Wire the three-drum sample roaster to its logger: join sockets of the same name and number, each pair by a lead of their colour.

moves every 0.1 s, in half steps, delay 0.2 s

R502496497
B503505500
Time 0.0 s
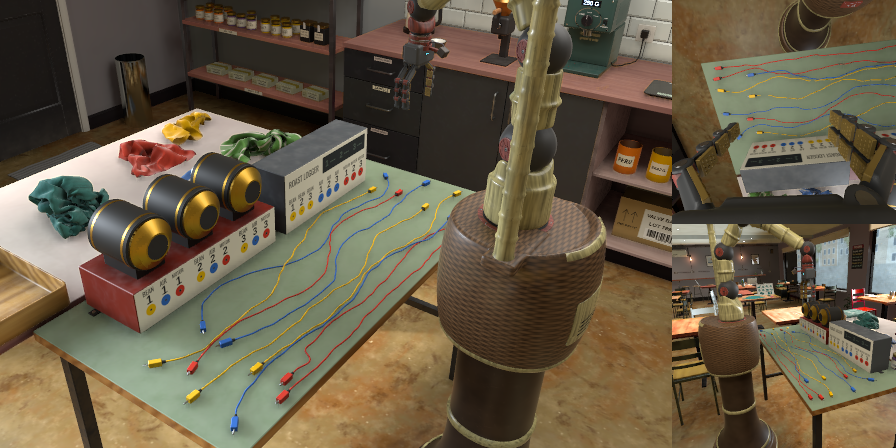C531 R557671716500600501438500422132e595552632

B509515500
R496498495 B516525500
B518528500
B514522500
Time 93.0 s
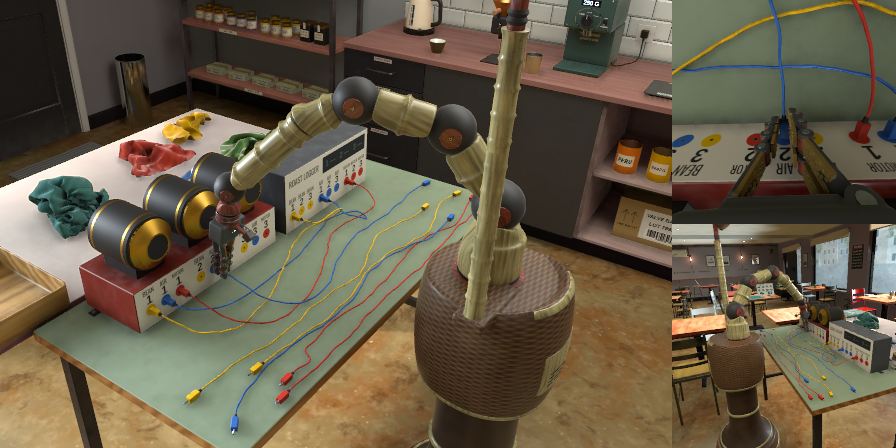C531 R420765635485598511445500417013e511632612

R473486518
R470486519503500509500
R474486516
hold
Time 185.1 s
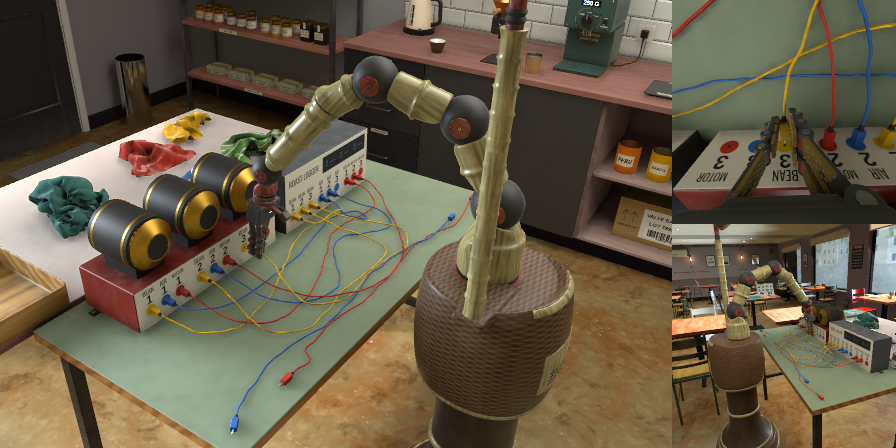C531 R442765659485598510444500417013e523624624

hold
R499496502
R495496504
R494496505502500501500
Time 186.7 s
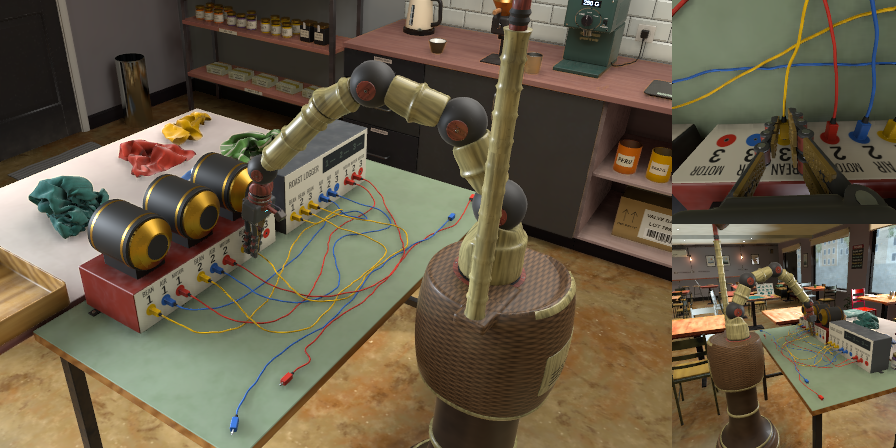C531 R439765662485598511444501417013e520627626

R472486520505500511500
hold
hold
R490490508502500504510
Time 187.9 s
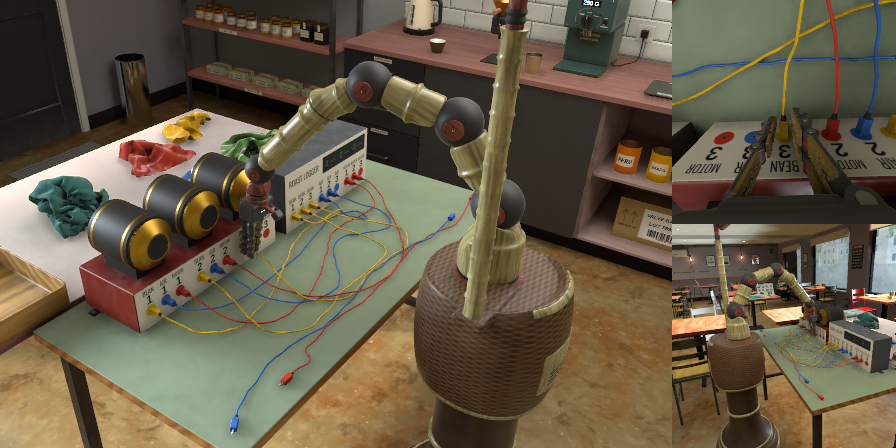C531 R437765663485598510444500417023e520627626

R504496501
hold
R504494501
R511482495
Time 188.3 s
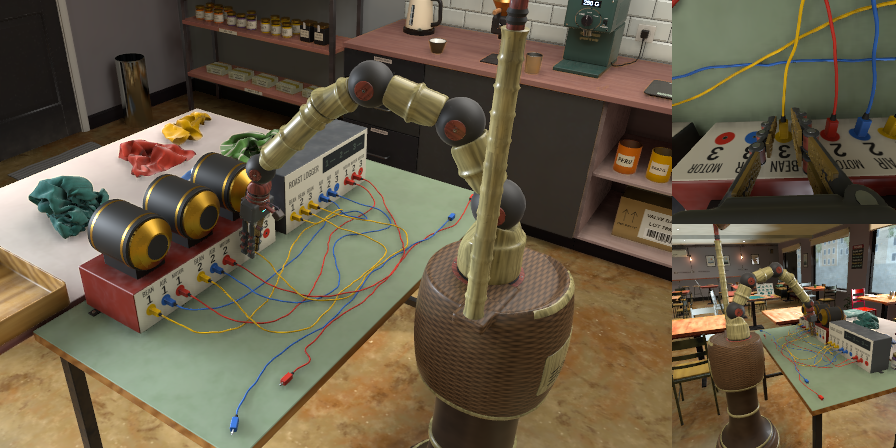C531 R437765663485598510444500417023e520627626

R518468488500496500500
R525456471500488500500
R529452454500478500500
R523466431500470500500
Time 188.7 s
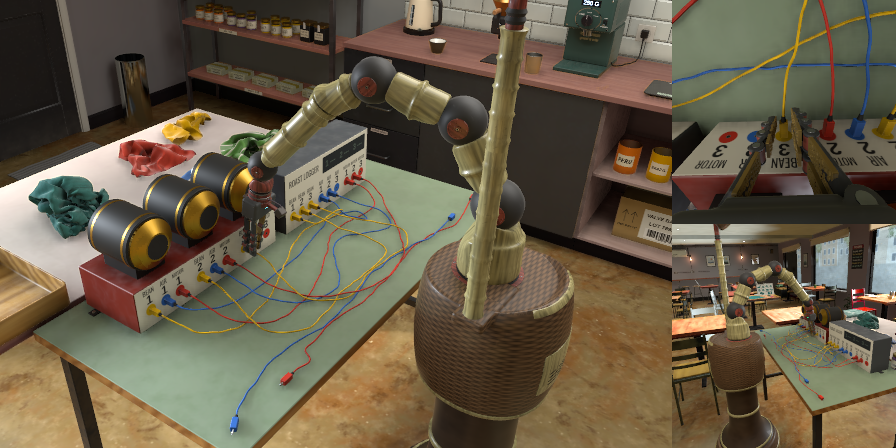C531 R441759658484598509449500414023e524622624

R513486414500464500500
R505500404498462499500
R502502402498460499500
R502500402500460500500
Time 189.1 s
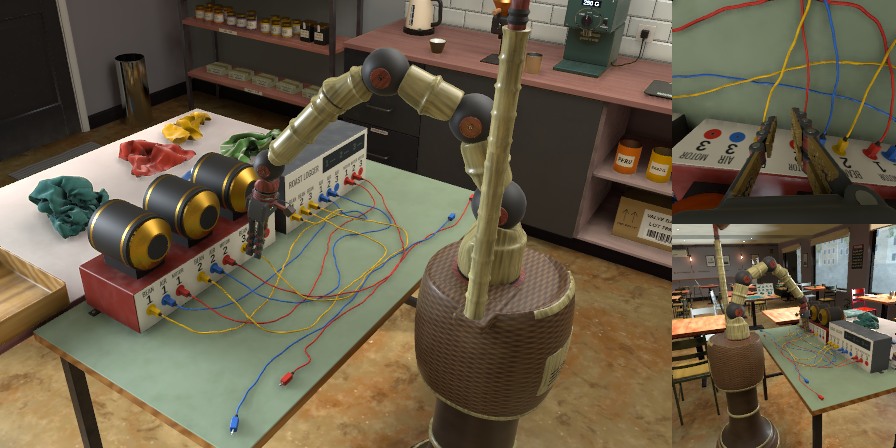C531 R443756643482598506469500405023e528616616

R506500402498460499500
R506500402498460499500
R504500401497462501500
R504502401497462501500
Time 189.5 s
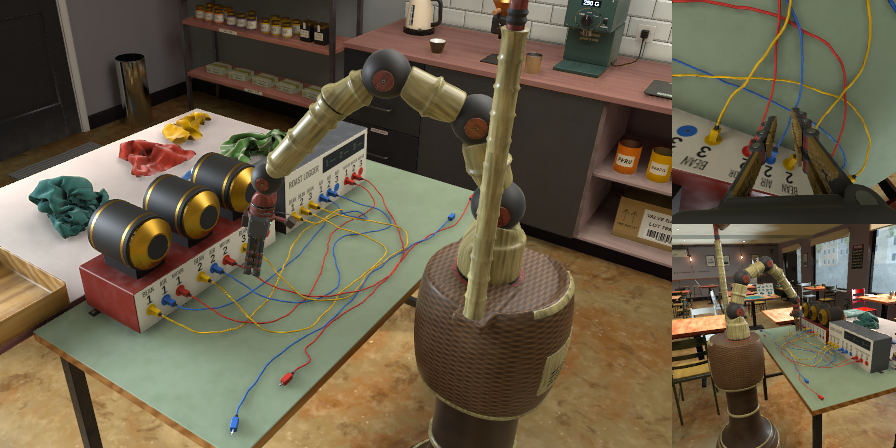C531 R443757622482598501498501400023e528615608

R504502401497460501500
R503502403500460500500
R503500403500462500500
R504500401497462501500
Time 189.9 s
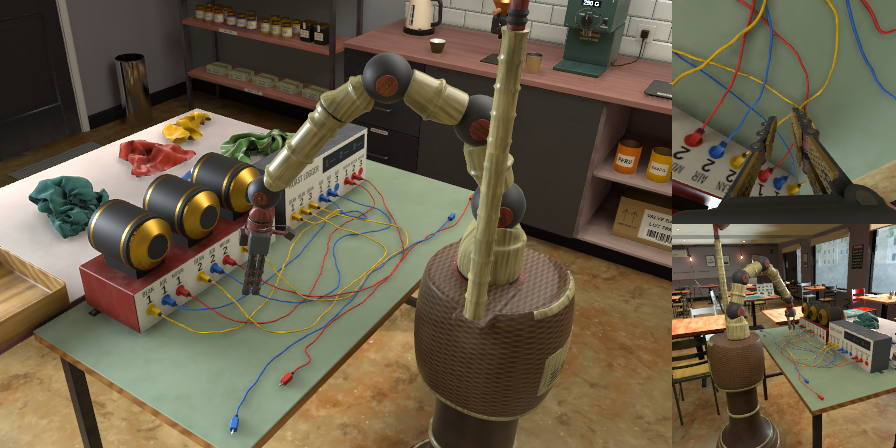C531 R443758599483598496529501404023e527615599

R504502401497460501500
R504502401497460501500
R504502401498460499500
R506500402498462499500
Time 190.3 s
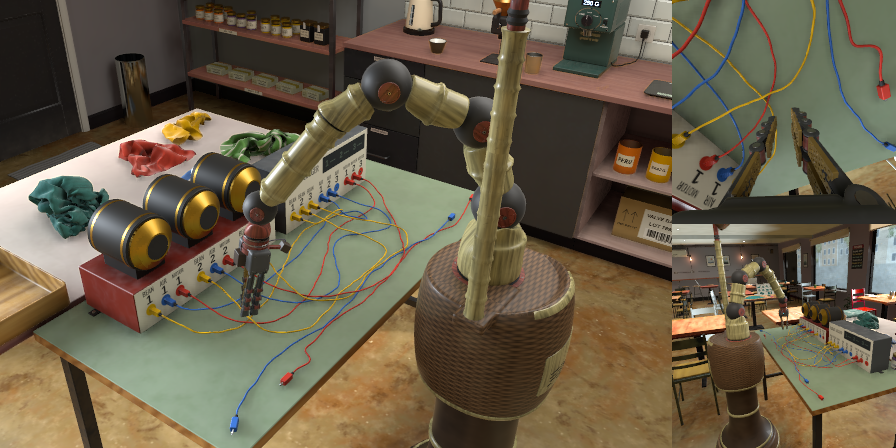C531 R443759581484598491552501415023e526616591

R503500403499462502500
R503500403499462502500
R506502402497460501500
R504500401497460501500
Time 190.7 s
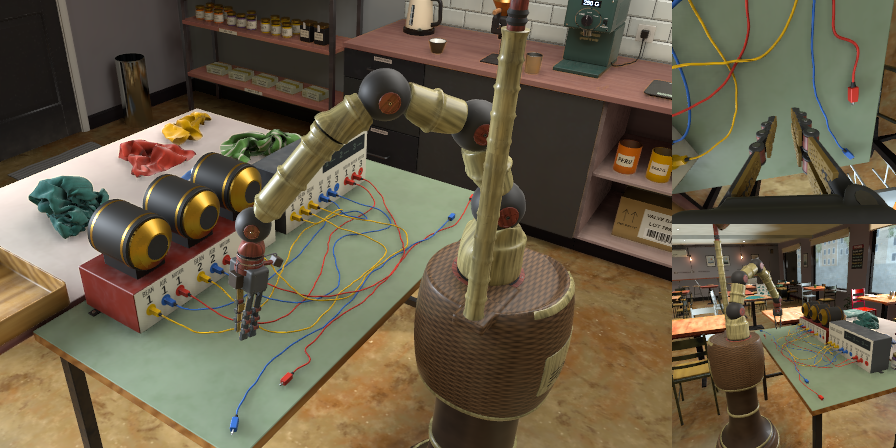C531 R443760560488598488574501432023e525618582

R506502402498460499500
R503500403497462501500
R505502404497462501500
R506502402499462502500
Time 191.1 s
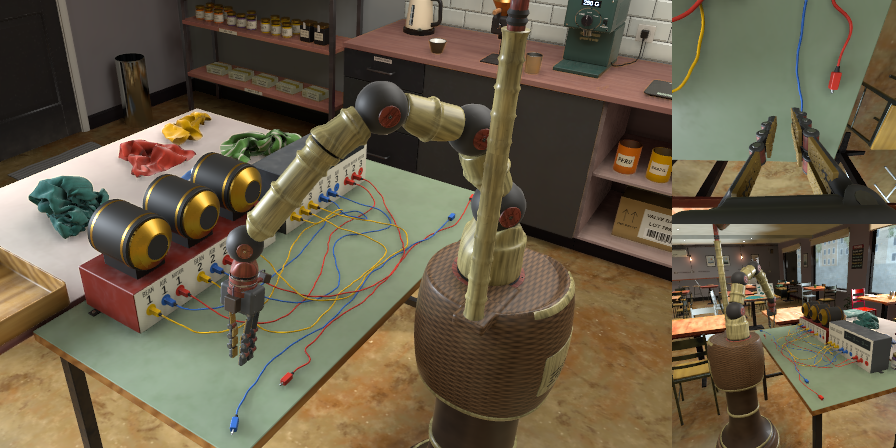C531 R443762537493598484591500459023e523622572

R505504404500460500500
R504512413498460499500
R505524426497462501500
R504528447497468501500
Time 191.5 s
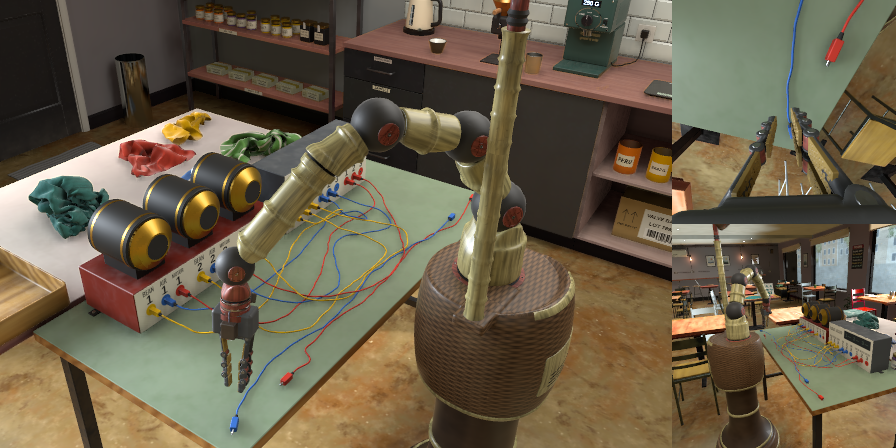C531 R443763519497599483599500483023e520629562

R504526469499474502500
R503518488499484502500
R504510498
R502500501
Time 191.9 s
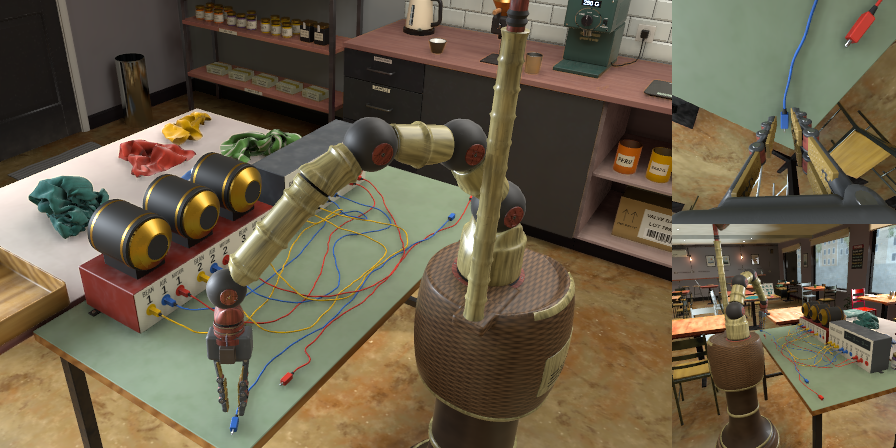C531 R443770511501598483600500503023e517635557

hold
hold
R506506499500506500500
R507514497500512500500
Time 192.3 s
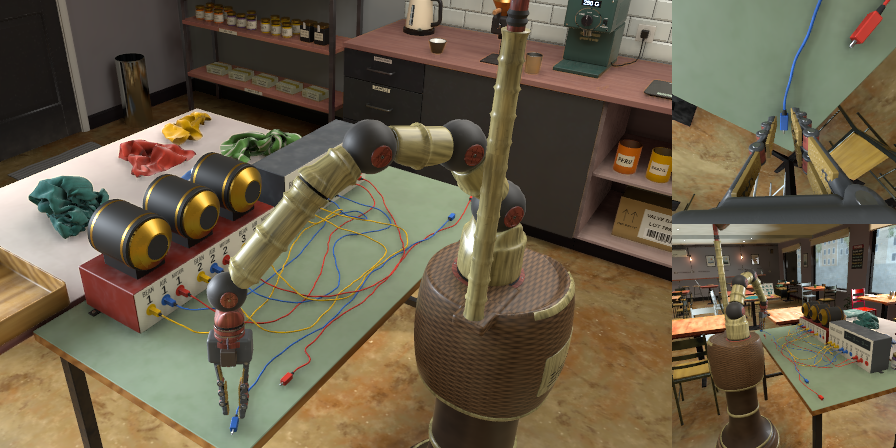C531 R443770511500598482600500502023e517635557

R507520497500514500500
R503520499500512500500
R504516501
R502510501
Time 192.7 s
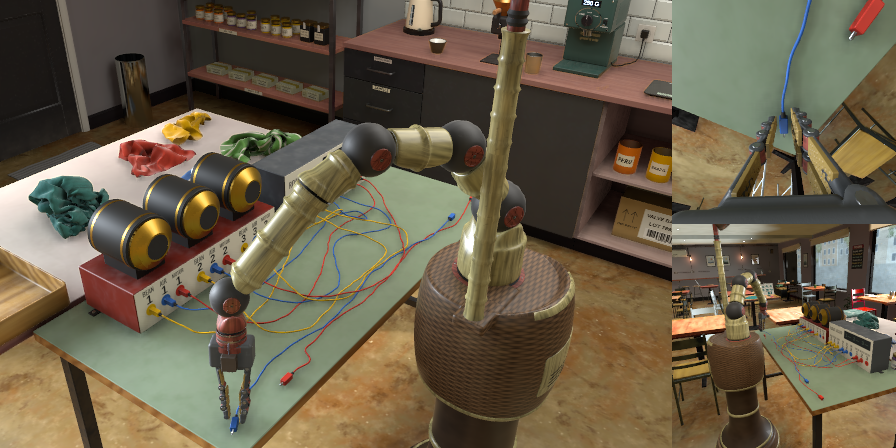C531 R443774511499598482600500494023e516637557

R502500501499500502500
hold
hold
R503498499500500500477
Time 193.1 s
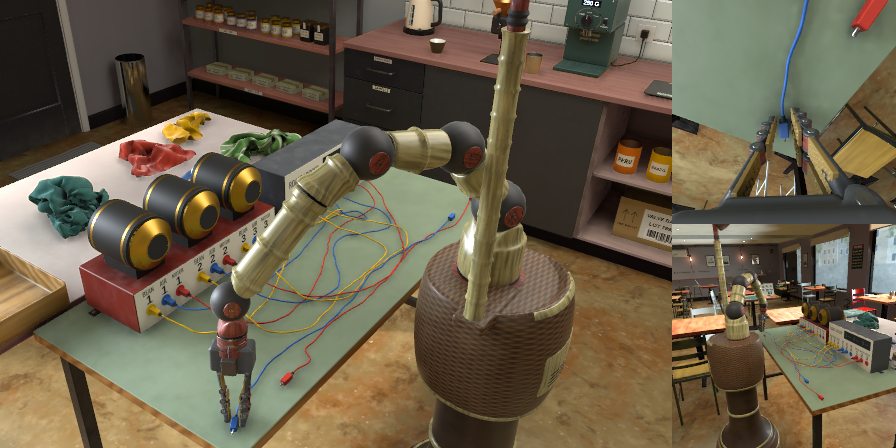C531 R443776511499598482600500493023e516638556

hold
hold
hold
hold
hold
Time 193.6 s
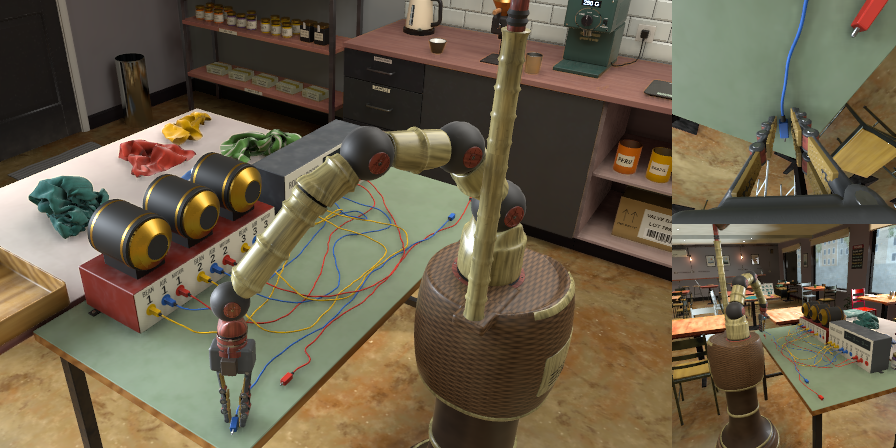C531 R444776511499598482600499493017e516639556

hold
hold
hold
hold
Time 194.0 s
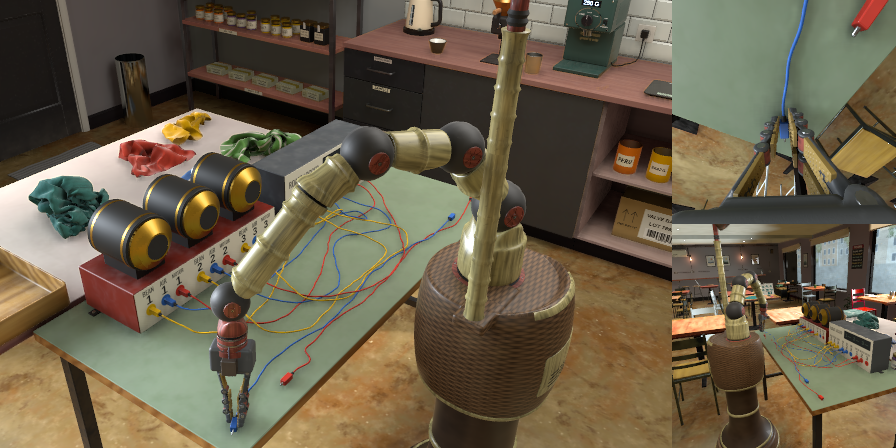C531 R443776511499598482600500493014e516639556

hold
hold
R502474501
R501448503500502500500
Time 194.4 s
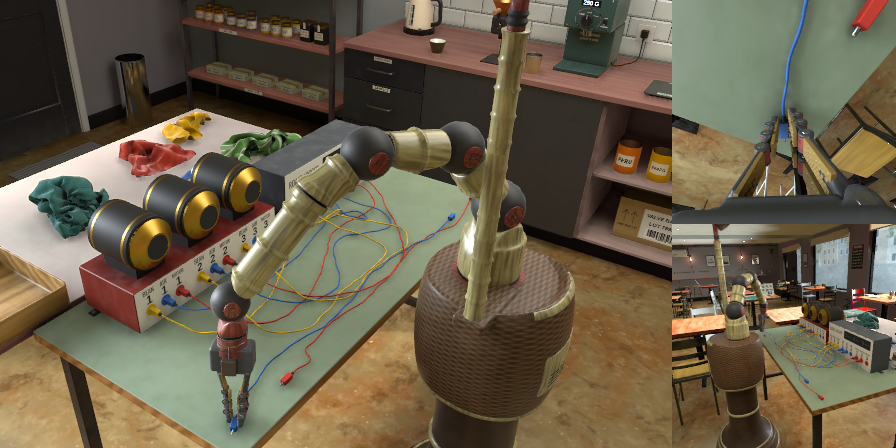C531 R443776511499598482600500493013e516638556

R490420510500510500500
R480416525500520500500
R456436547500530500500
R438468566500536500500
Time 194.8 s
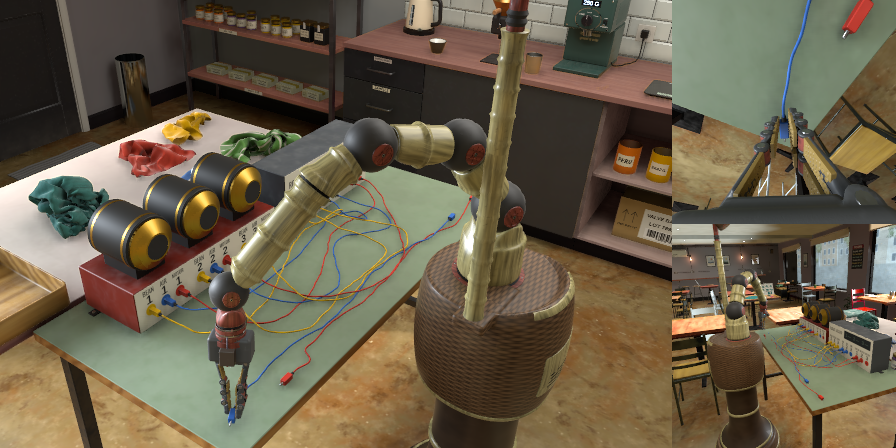C531 R441763513497598482599500486015e519630560

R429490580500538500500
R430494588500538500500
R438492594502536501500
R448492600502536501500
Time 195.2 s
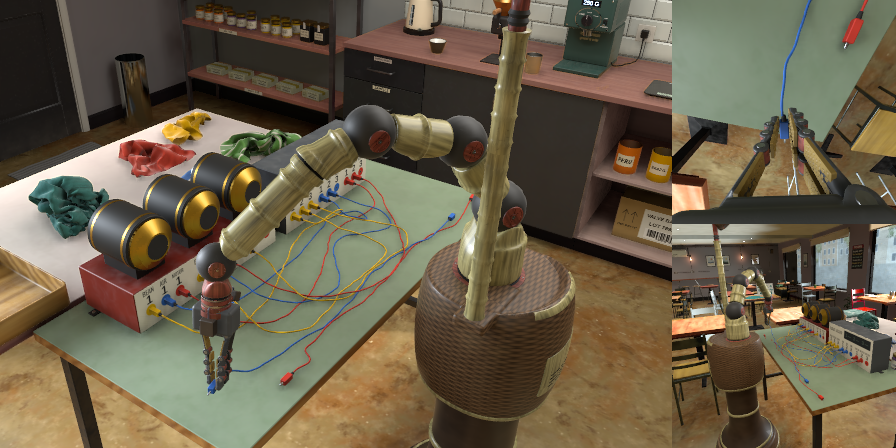C531 R429759527494598482593499464014e514631568

R461490607502538501500
R472492609502538501500
R484492612502538501500
R493494614502538501500
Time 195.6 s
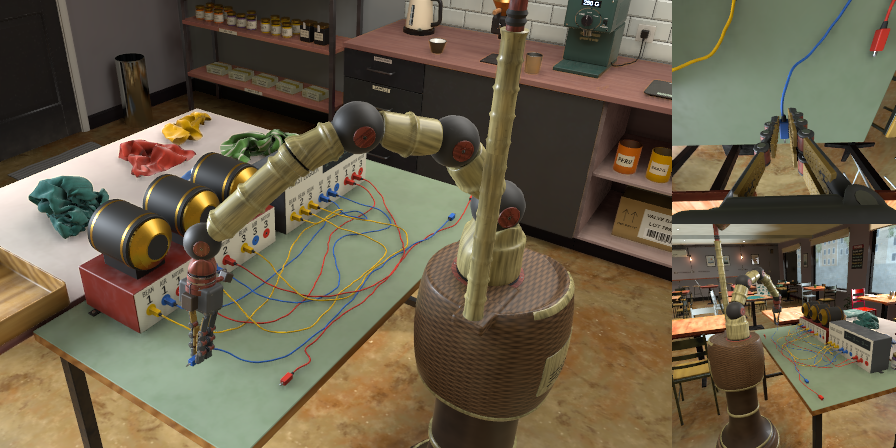C531 R418758548490598485580499440013e511631578

R504492614502538501500
R514494614502536501500
R520492613502536501500
R525494612501538498500
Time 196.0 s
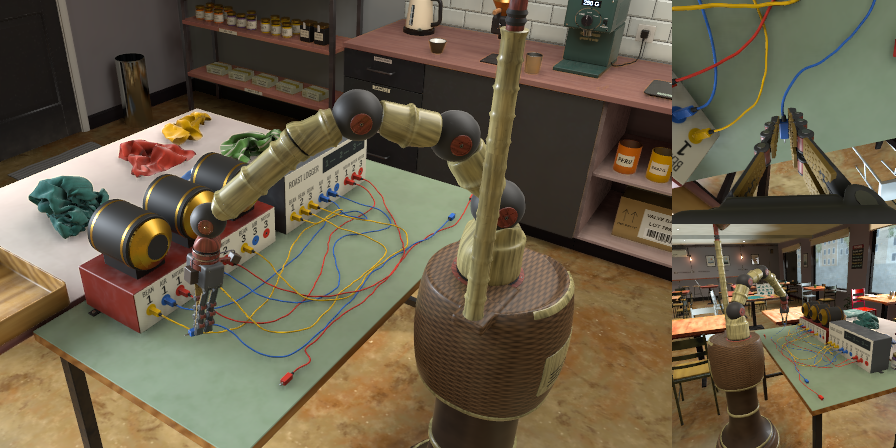C531 R417758572485598488561500421013e513627589

R528494611501538498500
R534494610501536498500
R538494611503536499500
R541494610503538499500
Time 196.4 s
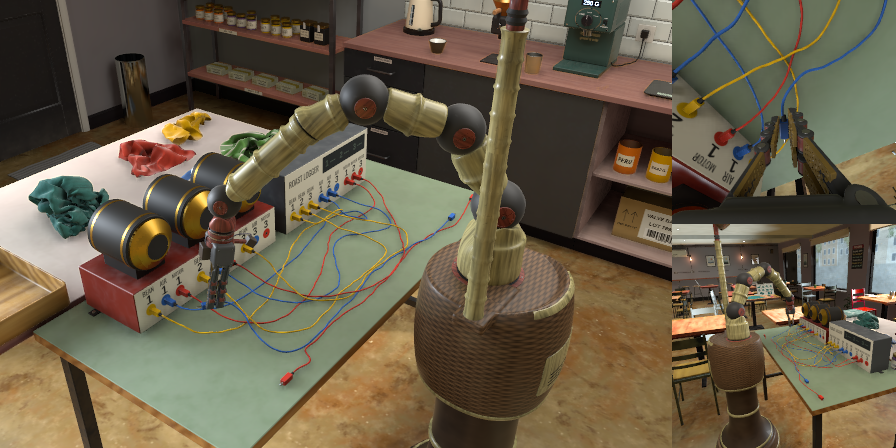C531 R422757596483598492537499407013e517623599

R543494607503538499500
R546494606500538500500
R546494606500538500500
R549494606501538498500
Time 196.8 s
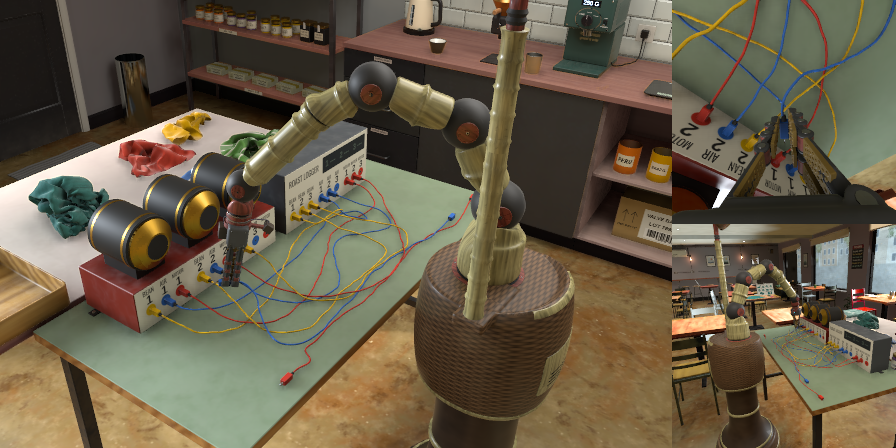C531 R431757618482598498511500401013e522619608

R549494606503536499500
R549494606503536499500
R550496604501538498500
R548498603501538498500
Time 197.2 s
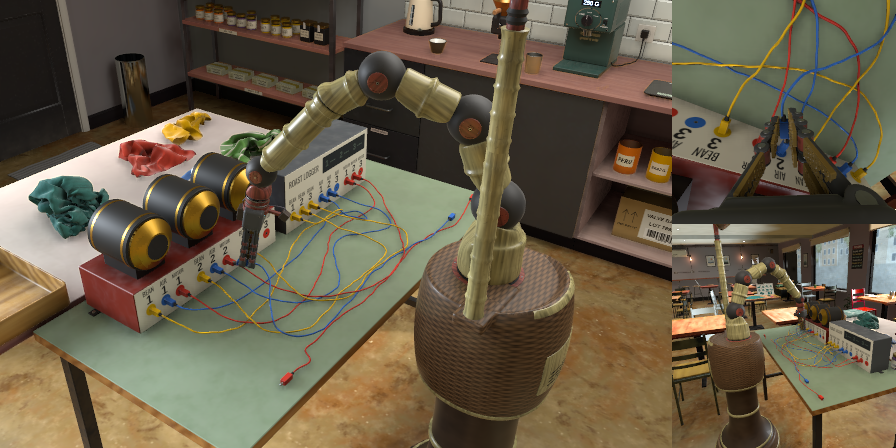C531 R442756643482598503481499402013e528617618

R539510599503538499500
R527522589503536499500
R513530567501532498500
R503530546500526500500
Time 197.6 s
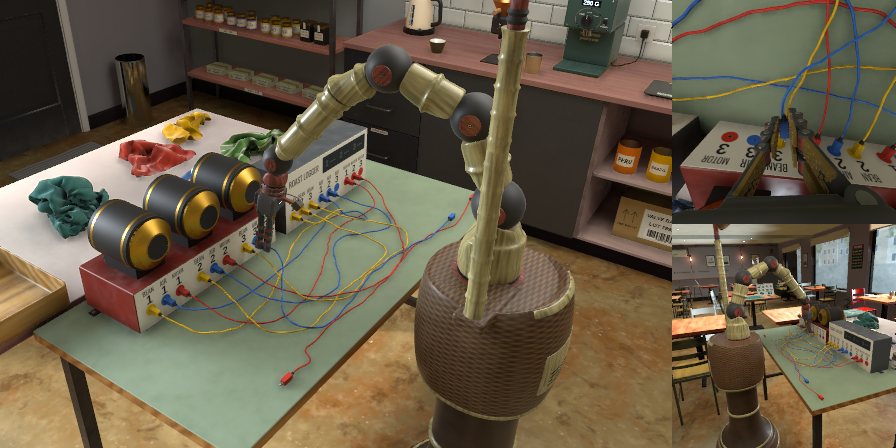C531 R450758661483598507458499409013e530618626

R499522523502514501500
R499512509502506501500
R499502502
hold
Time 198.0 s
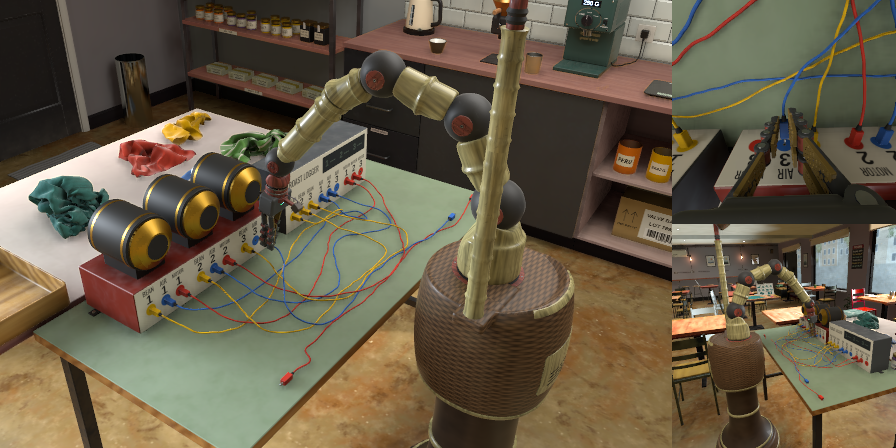C531 R450764670485598510444500417013e527622630

hold
R499498502
R495496504
R494496505
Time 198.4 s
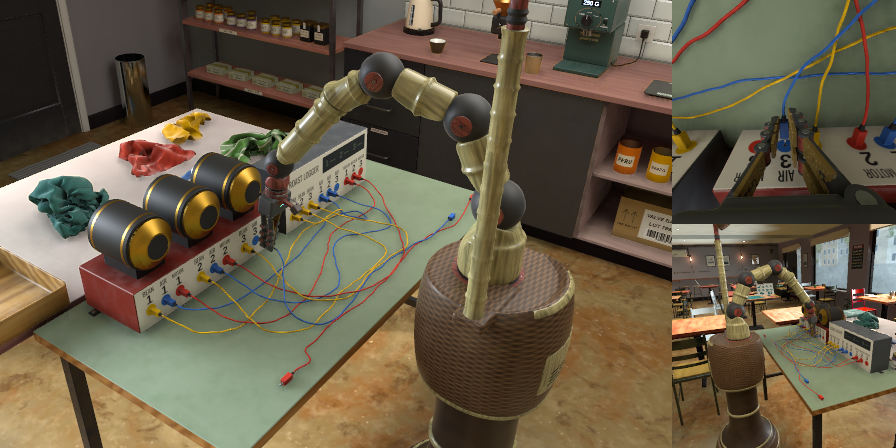C531 R449765670485598510444500417013e527623630

R493496507502498501500
R493496507
R490492508502500504500
R489490509
